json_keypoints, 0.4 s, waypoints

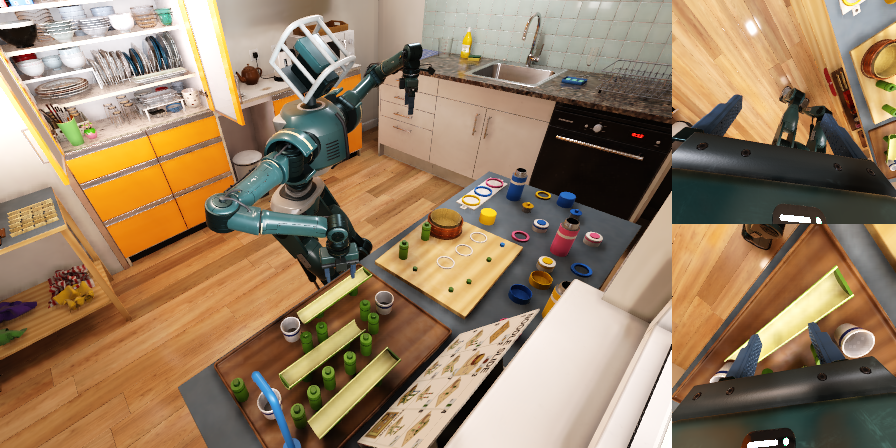R 282 -402 115, -4 8 -100, 86 52 1, 66. L 302 359 388, 1 0 -100, 34 -94 1, 110. Base. Camera 596 -1062 896, -34 71 -62, 92 39 -6
{"right": {"points": [287.3, -411.7, 234.2, 245.4, -424.3, 114.5, 318.9, -379.9, 115.0]}, "left": {"points": [301.2, 359.6, 508.2, 324.1, 298.0, 388.6, 279.8, 420.2, 387.8]}, "base": [0.0, 0.0, 0.000]}

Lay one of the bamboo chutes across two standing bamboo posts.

{"right": {"points": [266.5, -440.9, 228.8, 223.2, -437.5, 108.9, 308.7, -430.4, 109.0]}, "left": {"points": [301.3, 359.4, 507.8, 324.2, 297.8, 388.2, 279.9, 420.0, 387.5]}, "base": [-0.1, 0.0, 0.000]}
